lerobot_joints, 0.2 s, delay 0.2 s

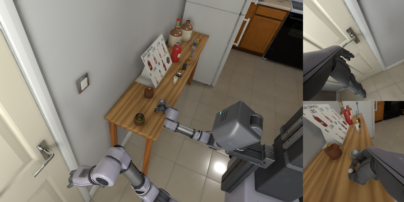R joints 6 30 97 -14 -75 132, 529 -562 817, 75 -11 -65, -28 -95 -16, 2, tips 14 34 124, 21 58 125, 5 44 68, -11 40 60, -27 38 54. L joints 58 -19 89 -19 -110 0, 628 148 1062, 0 0 -100, -100 0 0, 96, tips 15 12 123, 26 -105 124, 5 -106 125, -16 -106 122, -40 -102 103. Torso joints 416. Base. Camera 352 398 1892, 16 -68 -72, -94 -32 9
{"right_j1.pos": 5.9, "right_j2.pos": 30.3, "right_j3.pos": 97.3, "right_j4.pos": -14.2, "right_j5.pos": -75.4, "right_j6.pos": 132.0, "right_grip.pos": 3, "right_thumb_x.pos": 14.5, "right_thumb_y.pos": 33.7, "right_thumb_z.pos": 124.1, "right_index_x.pos": 21.5, "right_index_y.pos": 58.5, "right_index_z.pos": 125.2, "right_middle_x.pos": 5.0, "right_middle_y.pos": 43.6, "right_middle_z.pos": 67.6, "right_ring_x.pos": -11.4, "right_ring_y.pos": 40.1, "right_ring_z.pos": 59.6, "right_little_x.pos": -27.1, "right_little_y.pos": 37.6, "right_little_z.pos": 54.2, "left_j1.pos": 58.2, "left_j2.pos": -18.8, "left_j3.pos": 89.1, "left_j4.pos": -18.7, "left_j5.pos": -110.3, "left_j6.pos": 0.3, "left_grip.pos": 100, "left_thumb_x.pos": 15.0, "left_thumb_y.pos": 12.0, "left_thumb_z.pos": 123.1, "left_index_x.pos": 25.9, "left_index_y.pos": -105.4, "left_index_z.pos": 124.4, "left_middle_x.pos": 5.0, "left_middle_y.pos": -106.2, "left_middle_z.pos": 125.3, "left_ring_x.pos": -16.1, "left_ring_y.pos": -106.4, "left_ring_z.pos": 121.7, "left_little_x.pos": -39.7, "left_little_y.pos": -102.0, "left_little_z.pos": 103.2, "t1.pos": 415.6, "forward.pos": 0.0, "left.pos": 0.0, "turn_left.pos": 0.0}

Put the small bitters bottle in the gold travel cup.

{"right_j1.pos": 7.7, "right_j2.pos": 31.0, "right_j3.pos": 101.8, "right_j4.pos": -11.3, "right_j5.pos": -78.6, "right_j6.pos": 127.2, "right_grip.pos": 0, "right_thumb_x.pos": 16.6, "right_thumb_y.pos": 44.3, "right_thumb_z.pos": 121.0, "right_index_x.pos": 20.5, "right_index_y.pos": 48.6, "right_index_z.pos": 121.8, "right_middle_x.pos": 5.0, "right_middle_y.pos": 43.7, "right_middle_z.pos": 64.1, "right_ring_x.pos": -11.5, "right_ring_y.pos": 41.7, "right_ring_z.pos": 56.4, "right_little_x.pos": -27.2, "right_little_y.pos": 38.8, "right_little_z.pos": 51.9, "left_j1.pos": 58.2, "left_j2.pos": -18.8, "left_j3.pos": 89.1, "left_j4.pos": -18.7, "left_j5.pos": -110.3, "left_j6.pos": 0.3, "left_grip.pos": 100, "left_thumb_x.pos": 15.0, "left_thumb_y.pos": 11.9, "left_thumb_z.pos": 123.1, "left_index_x.pos": 25.9, "left_index_y.pos": -105.4, "left_index_z.pos": 124.4, "left_middle_x.pos": 5.0, "left_middle_y.pos": -106.2, "left_middle_z.pos": 125.3, "left_ring_x.pos": -16.1, "left_ring_y.pos": -106.4, "left_ring_z.pos": 121.7, "left_little_x.pos": -39.7, "left_little_y.pos": -102.0, "left_little_z.pos": 103.2, "t1.pos": 415.6, "forward.pos": 0.0, "left.pos": 0.0, "turn_left.pos": 0.0}
